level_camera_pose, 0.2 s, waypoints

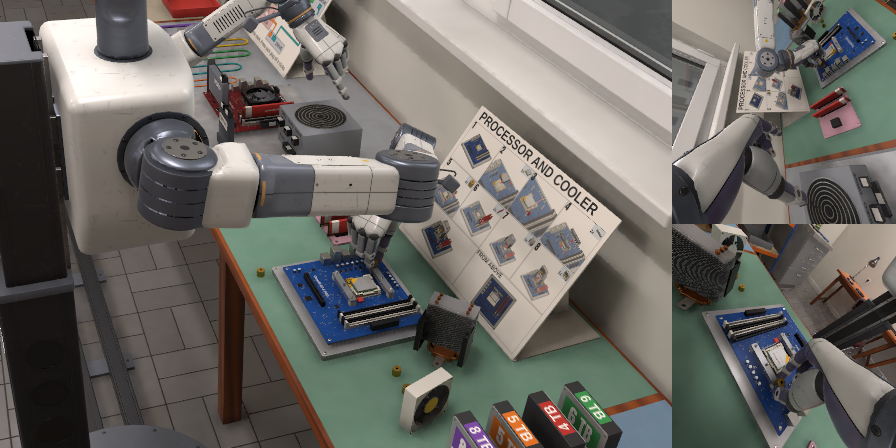R 152 958 1300, 0 100 1, -61 0 -80, 3, tips 15 33 124, 16 58 126, 7 44 68, -10 40 60, -21 39 55. L 47 766 1636, 25 94 24, -68 0 73, 65, tips 15 7 124, 15 -101 125, 6 -44 74, -10 -40 66, -21 -39 60. Camera 1008, 5 56 83, 100 -8 0
R538740575500600501439500420003t500500500i500500500m500500500r500500500l500500500 L512692659525594524432500573065t500500500i500500500m500500500r500500500l500500500

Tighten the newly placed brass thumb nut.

R538739575500600501435500424000t500507498i501491497m500500497r500500499l500500499 L512692659525594524432500573064m500500499
